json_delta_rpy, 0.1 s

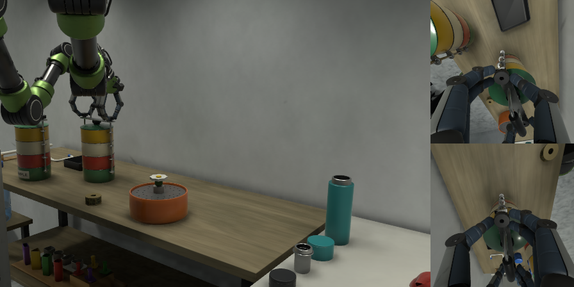R 571 272 1064, -1 -1 -100, -100 2 1, 24, tips 0 -22 145, 12 20 147, -12 18 147. L 566 419 1065, -1 0 -100, 90 -43 -1, 25, tips 0 22 145, 12 -20 146, -12 -21 146. Base. Camera -539 -1051 1322, 79 58 -21, 60 -80 2

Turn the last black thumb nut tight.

{"right": {"position": {"x": -0.1, "y": 1.0, "z": -0.8}, "rotation": {"roll": 0.3, "pitch": 0.2, "yaw": 9.0}, "grip": 0.18, "thumb": {"thumb_x": 0.0, "thumb_y": -2.5, "thumb_z": 0.0}, "index": {"index_x": 0.0, "index_y": -7.9, "index_z": -1.0}, "middle": {"middle_x": 0.0, "middle_y": -7.5, "middle_z": 0.0}}, "left": {"position": {"x": -0.2, "y": 0.8, "z": 0.0}, "rotation": {"roll": -0.2, "pitch": 0.1, "yaw": 8.9}, "grip": 0.16, "thumb": {"thumb_x": 0.0, "thumb_y": -4.3, "thumb_z": 0.0}, "index": {"index_x": 0.0, "index_y": 5.5, "index_z": 0.0}, "middle": {"middle_x": 0.0, "middle_y": 4.7, "middle_z": 0.0}}}
